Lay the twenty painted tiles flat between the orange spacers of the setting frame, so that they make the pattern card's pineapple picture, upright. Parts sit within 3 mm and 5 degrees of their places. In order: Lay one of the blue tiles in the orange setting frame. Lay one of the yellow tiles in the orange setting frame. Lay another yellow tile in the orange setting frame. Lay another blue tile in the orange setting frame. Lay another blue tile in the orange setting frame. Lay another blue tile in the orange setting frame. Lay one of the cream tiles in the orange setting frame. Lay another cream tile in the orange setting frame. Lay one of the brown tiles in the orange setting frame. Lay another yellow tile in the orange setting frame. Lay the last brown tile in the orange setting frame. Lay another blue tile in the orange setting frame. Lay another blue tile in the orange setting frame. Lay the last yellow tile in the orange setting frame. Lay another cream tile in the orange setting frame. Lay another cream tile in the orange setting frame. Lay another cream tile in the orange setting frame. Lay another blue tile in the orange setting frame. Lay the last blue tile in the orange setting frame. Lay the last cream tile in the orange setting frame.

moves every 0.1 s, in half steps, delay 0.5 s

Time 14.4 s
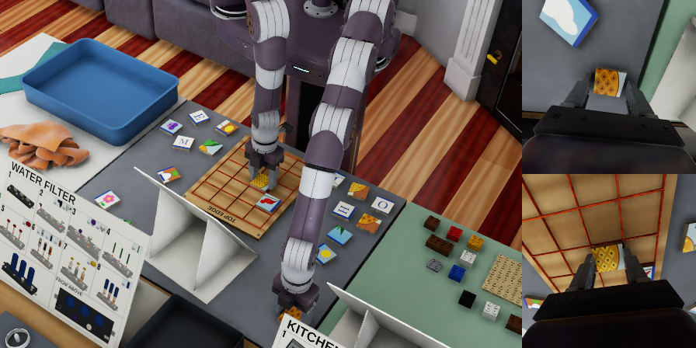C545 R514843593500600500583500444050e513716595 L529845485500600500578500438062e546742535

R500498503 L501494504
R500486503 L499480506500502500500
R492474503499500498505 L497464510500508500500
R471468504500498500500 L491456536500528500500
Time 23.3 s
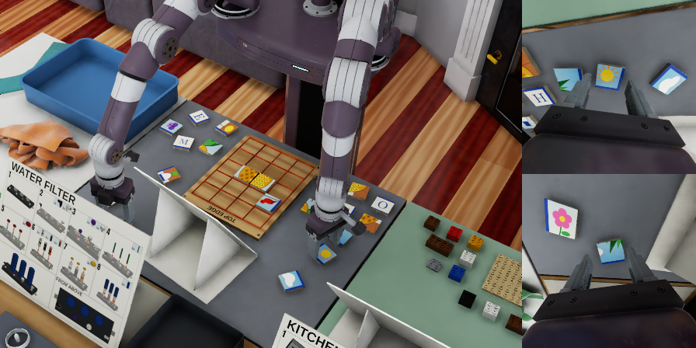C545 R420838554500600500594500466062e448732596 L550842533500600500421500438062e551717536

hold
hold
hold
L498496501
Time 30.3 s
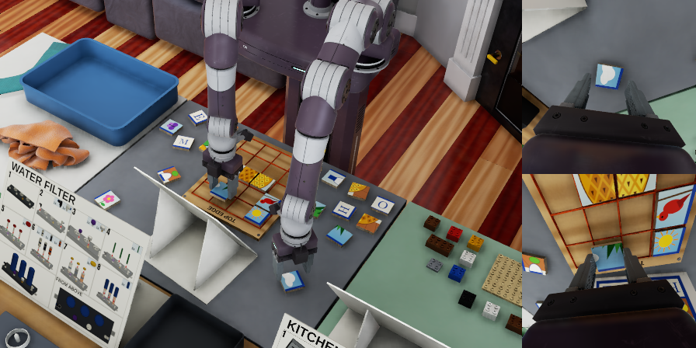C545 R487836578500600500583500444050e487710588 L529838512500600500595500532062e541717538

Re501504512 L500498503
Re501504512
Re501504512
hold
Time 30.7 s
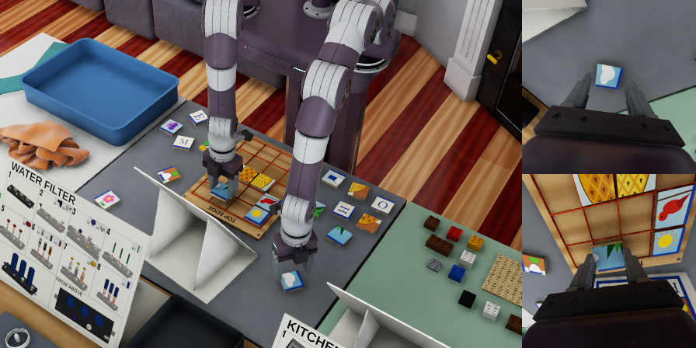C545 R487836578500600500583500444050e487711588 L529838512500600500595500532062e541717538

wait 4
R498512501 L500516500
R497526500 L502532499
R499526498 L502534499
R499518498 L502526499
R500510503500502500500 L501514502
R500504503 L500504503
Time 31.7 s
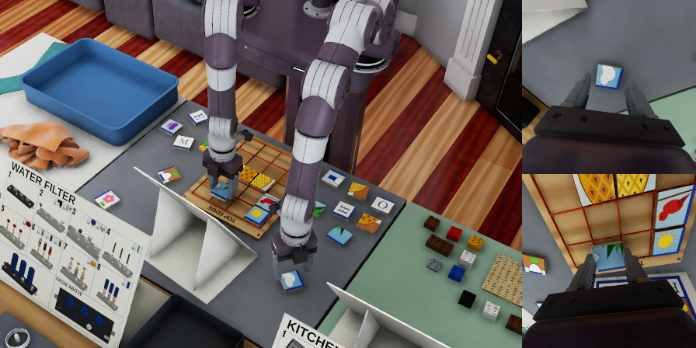C545 R487837577500600499583500444050e487712588 L529838512500600500595500532062e541719538

R500500503500500500500
R500498503500500500510 L500498503500500500484
R501498502500500500507
hold
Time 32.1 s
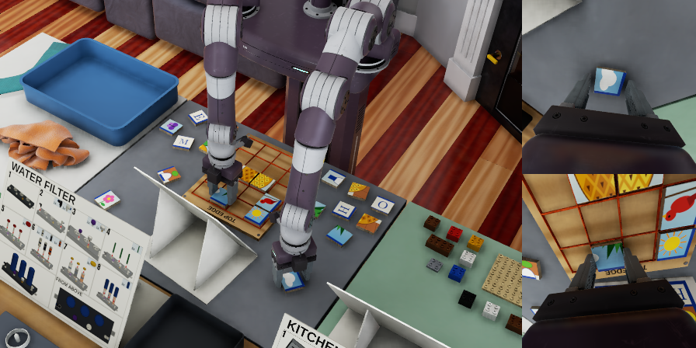C545 R487842577500600500583500444050e487716587 L530845511500600501595500532062e541725538

hold
R498498501 L500494503
R497488502 L500480503
R492476503500496500505 L497464510500506500500
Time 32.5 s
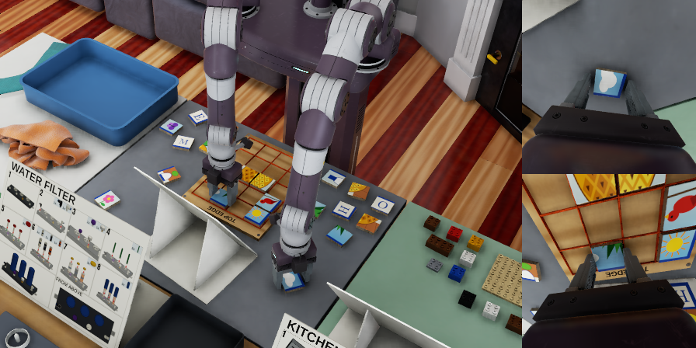C545 R487843577500600500582500443060e487717587 L530845512500600501595500532050e541725538

R471470504500484500500 L486456535500528500500
R445472502500472500500e453476517 L472456564500552500500e487472512
R424478503500462500500 L460466585500570500500
R412486504500456500500e430494523 L452478598499582498500
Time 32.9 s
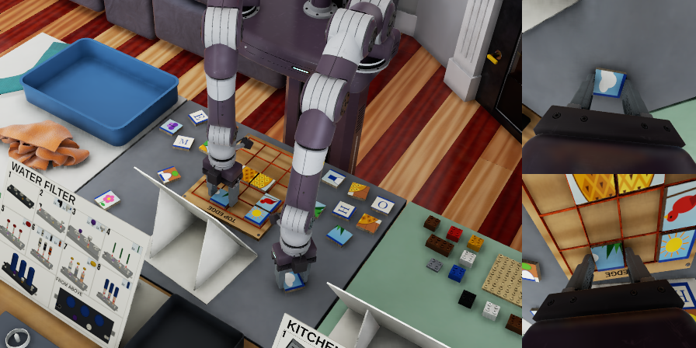C545 R487843577500600500582500443057e487717587 L530845512500600500595500532050e541725538

R408494502500456500500 L447490602502586499500
R408498502500456500500 L445496598503586500500
R408500502501454502500 L441500596503586500500
R408500502500454503500 L440500595500586500500
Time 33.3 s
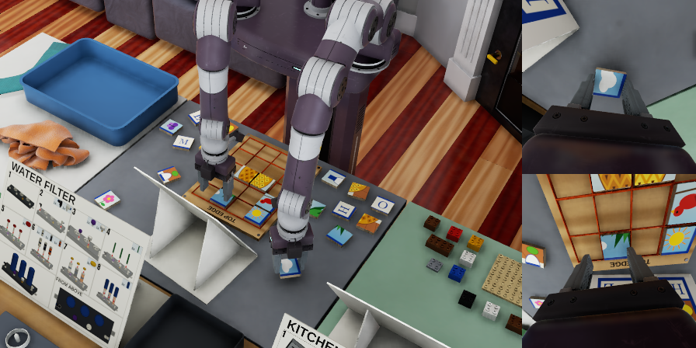C545 R480837577500600500588500453062e482711589 L527837519499600500599501512050e538715541

R409500503500454503500 L436500593500588500500
R408500502498454501500 L431500589501586502500
R408502502501454502500 L428504588503586500500
R408504502501454502500 L426506585503586500500
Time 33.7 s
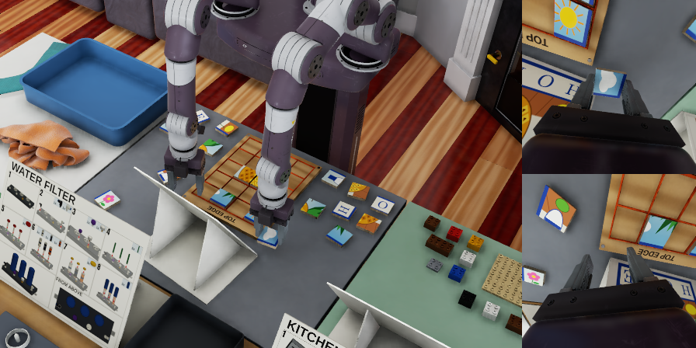C545 R458836577501600500599499489062e463711594 L514835542500600500583500444050e522710556

R410506501500454503500 L423506582501586502500
R411506502500454503500 L421504579501586502500
R421502503500460503500 L430502567501576502500
R434500500501468502500 L440502553501562502500
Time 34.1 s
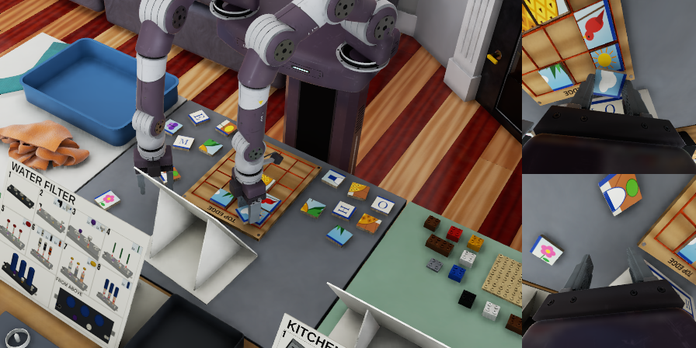C545 R438836577501600500597499524062e450714599 L499835562500600499531499405050e509710572

R457500499501478502500 L460500536501542502500
R480500500500488503500 L480500520501522502500
hold
L500498500
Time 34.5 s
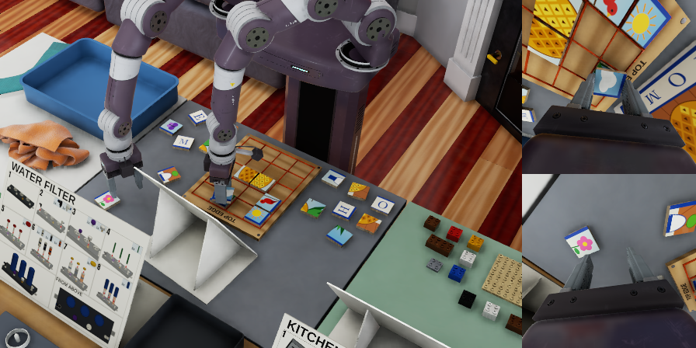C545 R418837578501600500583499555062e441721604 L482836579501600499468500405050e501713587

R503498500500500500500 L500496500500500500500
hold
hold
hold
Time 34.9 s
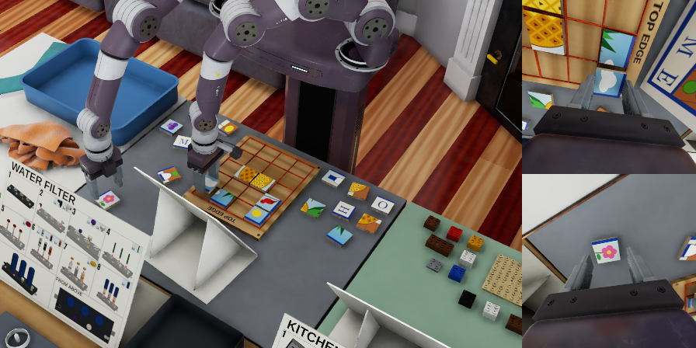C545 R410837578500600500575500567062e438723606 L474837586500600500444500417050e499715591

hold
R504496499 L506500498
hold
L504498499
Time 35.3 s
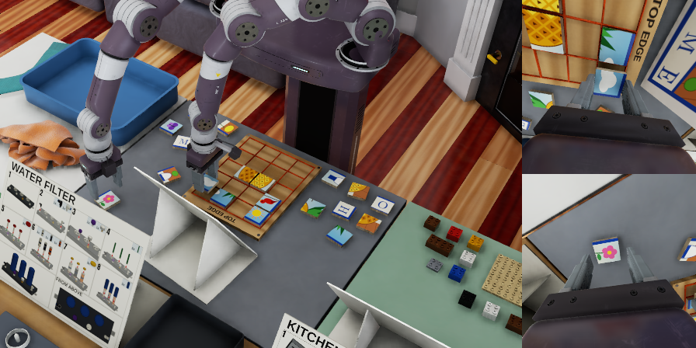C545 R410837578500600500574500567062e438723606 L474836586500600500444500417050e499715591

hold
hold
hold
hold
hold
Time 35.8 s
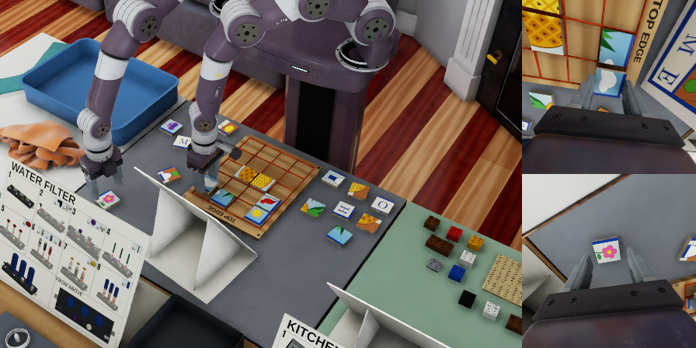C545 R410837577500600500575500567062e438723606 L475837586500600500444500417050e499715591

hold
R500514497 L501510502
R499532496 L500522500
R499534496 L500524500
R500526497498500501500 L503518500
R502514499 L503510500
L503504500
R501498502
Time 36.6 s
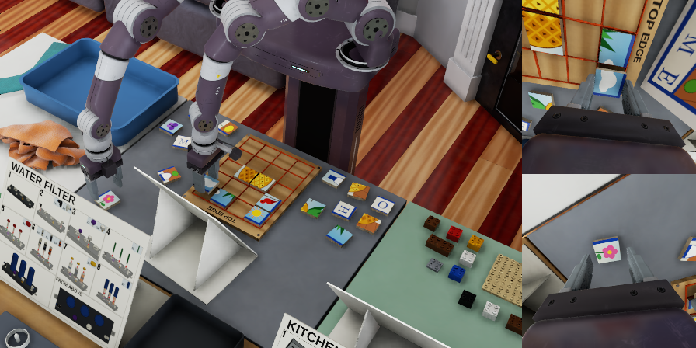C545 R410840577500600500575499567062e438728606 L474838586500600500444500417050e499717591

R501498502500500500484 L503498500500500503510
L503498500498500501507
L503498500500500500500
hold
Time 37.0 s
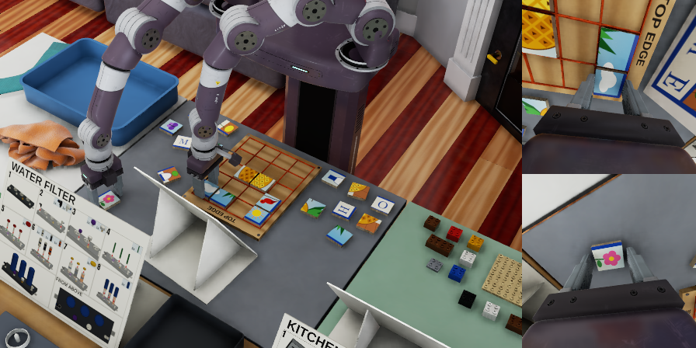C545 R409845576500600500574500567062e439732606 L474842585500600500444500417050e499720591

R503494500
R506480501 L504488499
R511464502500506500500 L510476497500496500505
R537456508500528500500 L536472489500484500500
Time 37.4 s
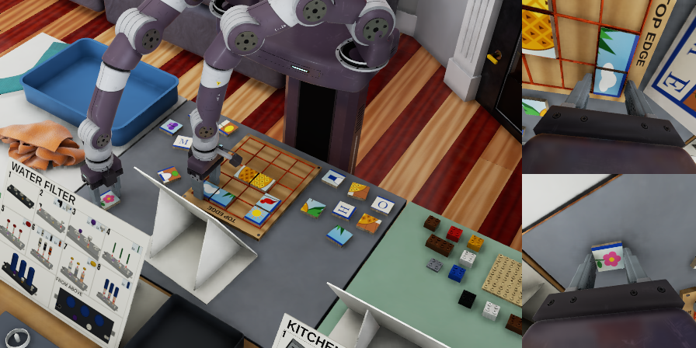C545 R409845577500600500575500567050e438732606 L474842586500600499444499417057e499720591

R568456516500554500500 L566474480500470500500
R593466520500572500500 L592478471500460500500
R607478519502584499500 L607486468500452500500
R614490515500588497500 L613494466502450499500
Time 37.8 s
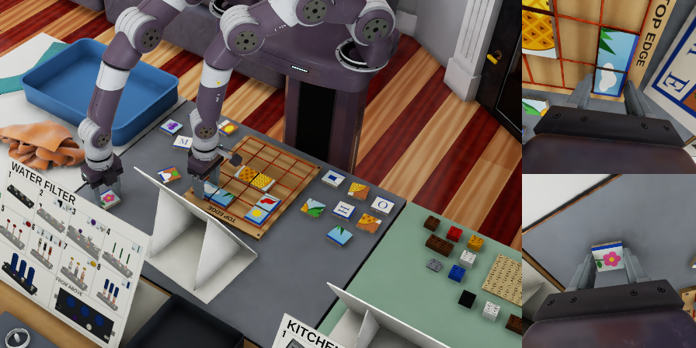C545 R410843577500600500575500566050e439727606 L475841585499600500444499417058e499717591

R615496509500588497500 L610498465500450497500
R616498503500590497500 L610498465502450499500
R614498497499588498500 L610498465500450500500
R615500492499588498500 L612500467499450498500
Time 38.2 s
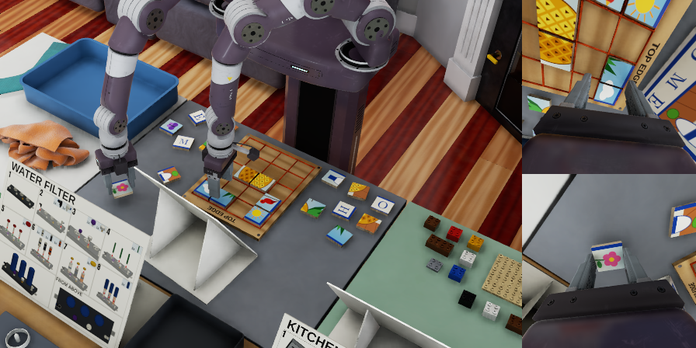C545 R425835580499600499596501528050e446714602 L490836580499600500466499406062e505710583

R614500485499590498500e583498472 L612500467499450498500
R611500477499588498500e589502476 L609502467499450498500
R610502471502588499500e591506479 L610504465499450498500
R606504463502590499500e590510485 L610504465498450497500e609514422
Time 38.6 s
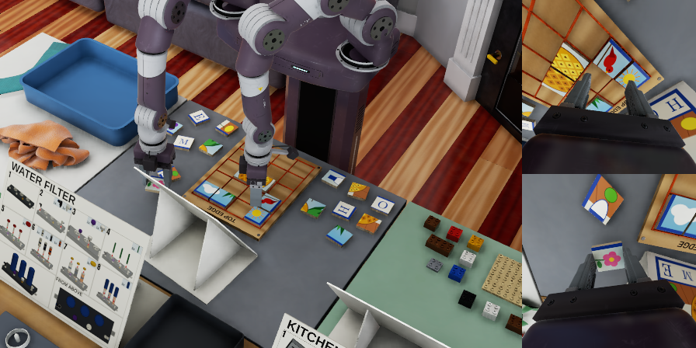C545 R449834581499600500593501463050e460710596 L514835572499600501503501400062e515709569

R606504456499590498500 L610504465498450497500e621512428
R604504453499590498500 L609506466499450498500
R597504450499588498500 L604506467500450497500
R586502451497578500500 L596502469499456496500
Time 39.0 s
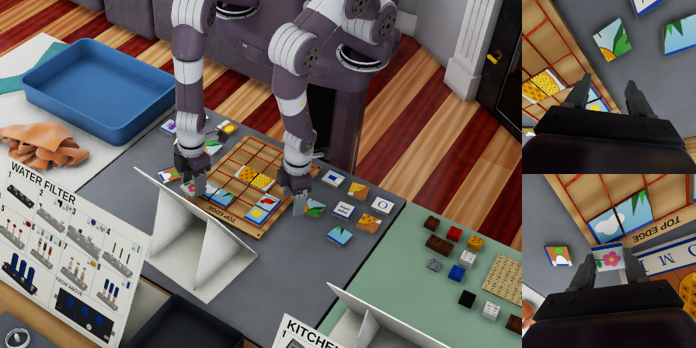C545 R473835577500600500550500413050e479710590 L538836564499600501540501408062e535711552

R569502458499564498500 L577500474498464497500
R546500472499544498500 L550500484499476498500
R524500485499522498500 L526500491500488497500
R507498495499508498500 L509498496
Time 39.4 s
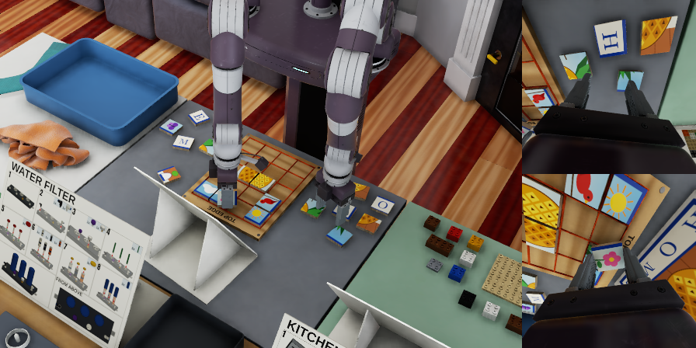C545 R496836567499600501484501401050e497713588 L562837556498600501571502430062e564712540

L502498499
hold
hold
hold
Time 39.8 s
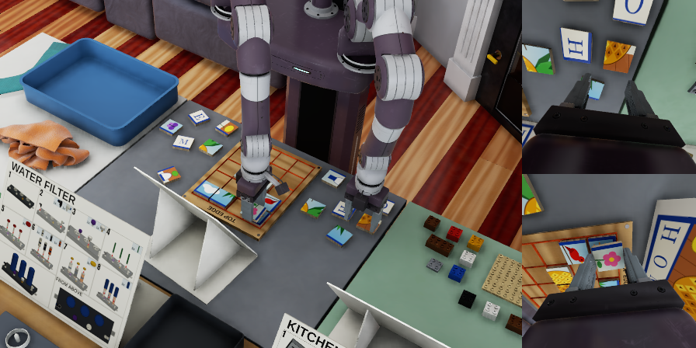C545 R509836559499600500446500416050e504715587 L577837552499600500585501448062e579712539

hold
L498498504
R497500502
L497498502
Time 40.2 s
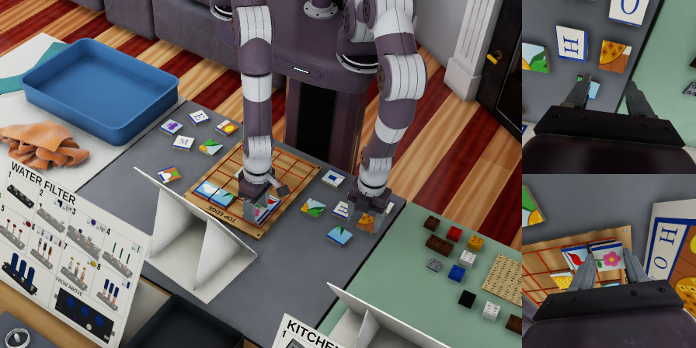C545 R509836559500600500444500417050e504715587 L577837551500600501586500449062e579712539

hold
R500498503
hold
B496500500
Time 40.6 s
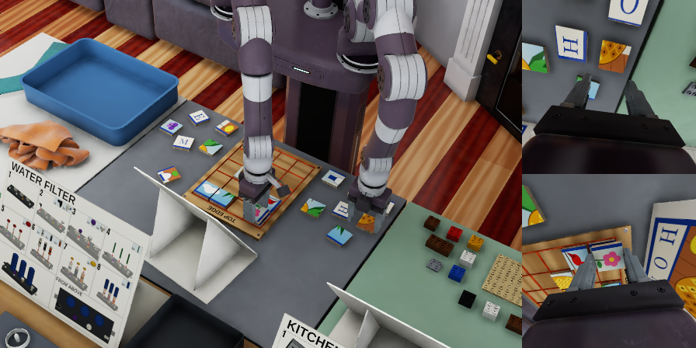C545 R509836559500600500444500417050e504716587 L577837551500600501586500448062e579712539

B484500500
B469501499
L504496509 B456501499
B450501500
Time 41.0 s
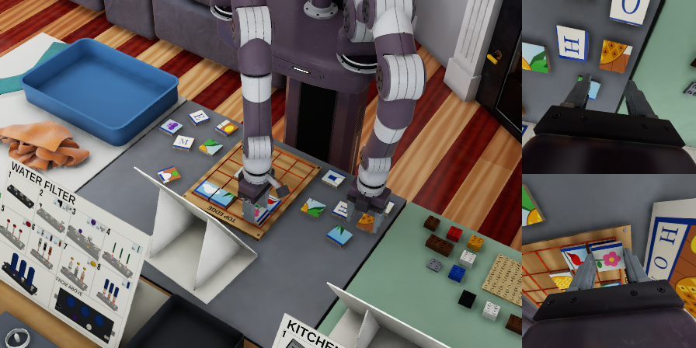C545 R509836559500600500444500417050e504716587 L577837551500600501586500448062e578712539

B451501500
B459501499
B473500499
hold
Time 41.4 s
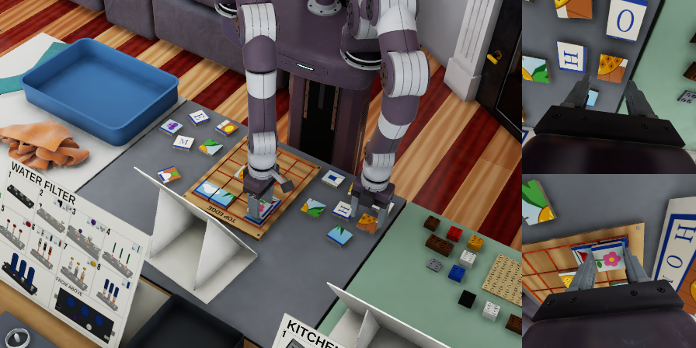C545 R515837569500600500444500417050e511715597 L583838561500600501586500448062e586712549

hold
hold
hold
hold
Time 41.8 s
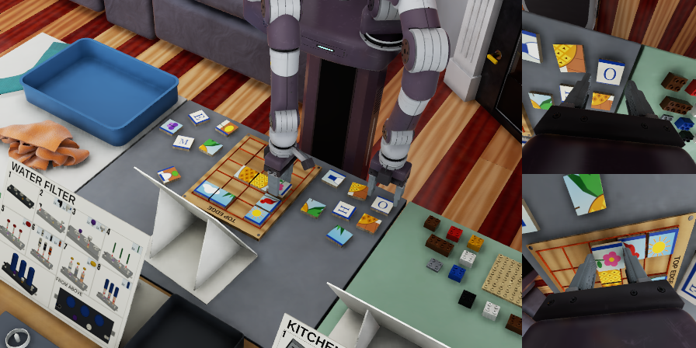C545 R526836584500600500444499417050e521716611 L594837576500600500586500448062e595712563

hold
hold
hold
hold
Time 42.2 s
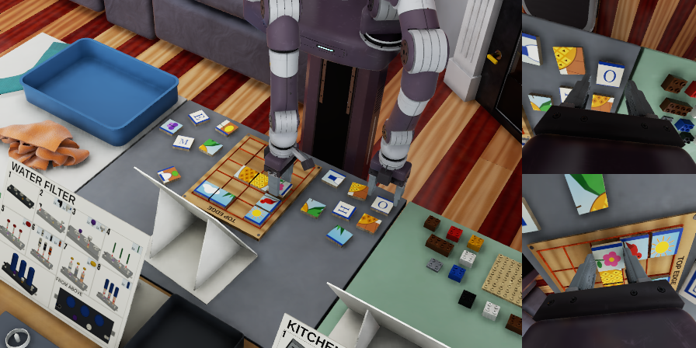C545 R525837583500600501444501417050e521716611 L593838575500600501586500448062e595712563

hold
hold
hold
hold
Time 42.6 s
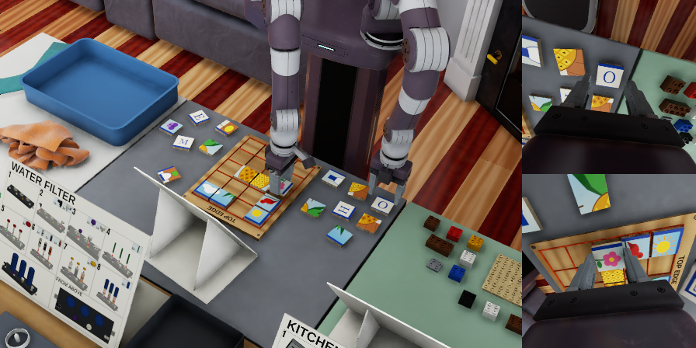C545 R525836584500600500444500417050e521716611 L594837576500600501586500448062e595712564

hold
hold
hold
hold
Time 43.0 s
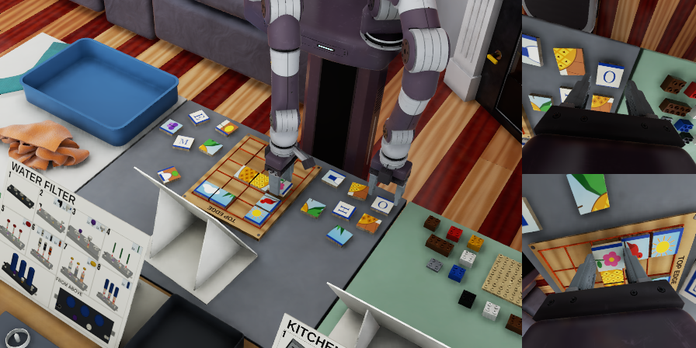C545 R525836584500600500444500417050e521716611 L594837576500600501586500448062e595712564

hold
R499510506 L500516503
R500520507 L501534504
R500520507 L501536504
R499514506 L501528502
R500508503 L500514503
L500504503
R500500503
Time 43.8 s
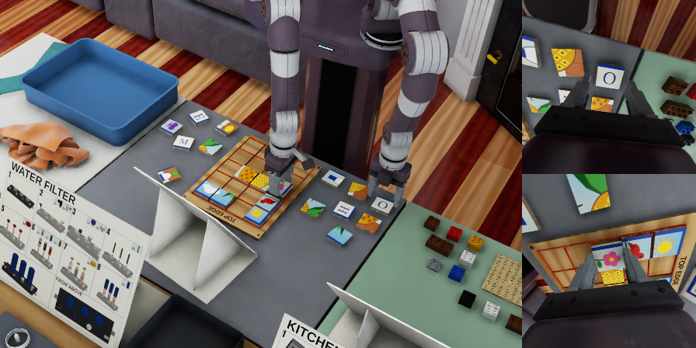C545 R525839584500600500444500417050e521718611 L594841576500600501586500448062e595716563

R500500503500500500510 L500500503499498498484
R500500503500500500507
hold
hold
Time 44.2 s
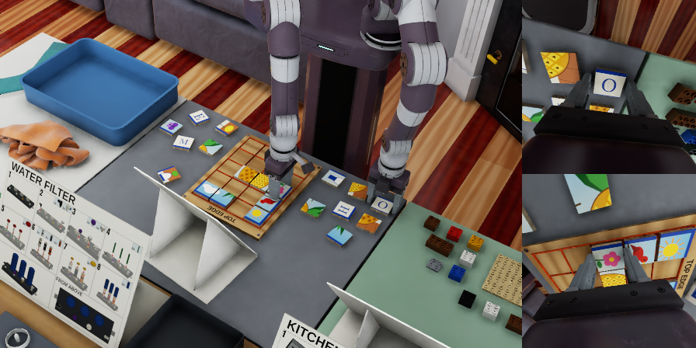C545 R525841585500600500444500417050e521720611 L594846576500600501586500448062e595720563

hold
hold
R498496501 L500494500
R497488502 L498478501
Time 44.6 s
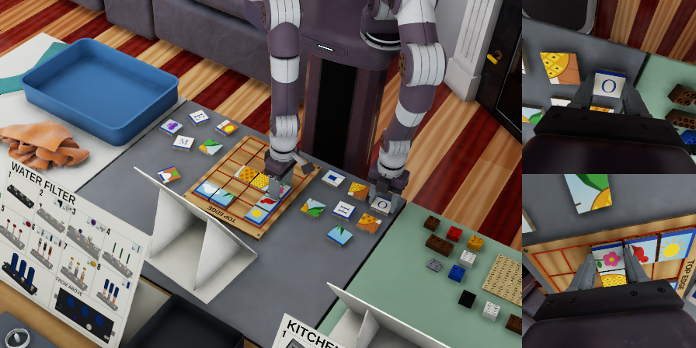C545 R525842585500600500444500417050e521720611 L594846576501600500586500449050e595721563

R491480504500496500505 L490462507
R459474512500484500500 L466456525500502500500
R425474519500470500500 L436456541
R395482526500458500500 L409466555500502500500
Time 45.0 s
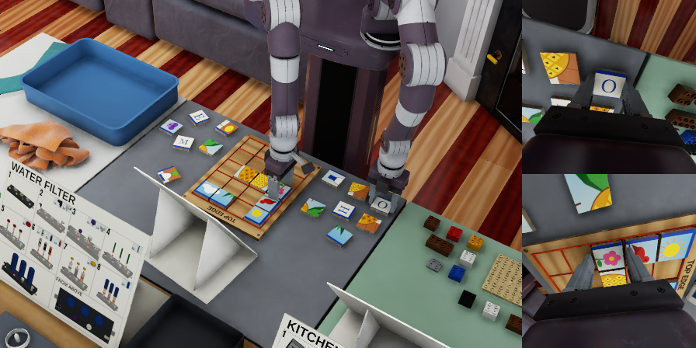C545 R525841585500600500444500417057e521720611 L594846576501600500586500449050e595720563

R378490529500450500500 L396480565500504503500
R372494531500448500500 L393490567500504503500
R376498530501448502500 L396496568502504503500
R376500530500448503500 L394500569
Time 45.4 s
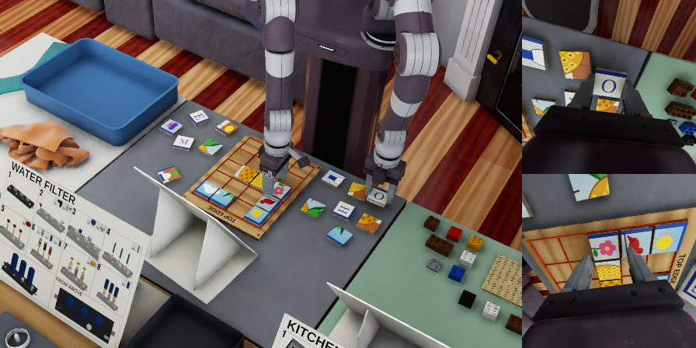C545 R517837587500600500454500411062e514715611 L587837580501600500586499448050e585712564

R375502531500450503500 L394502569501502504500
R375504531501450502500 L395504566501504502500
R375506531501448502500 L393506564501504502500
R388506526500454503500 L406506558
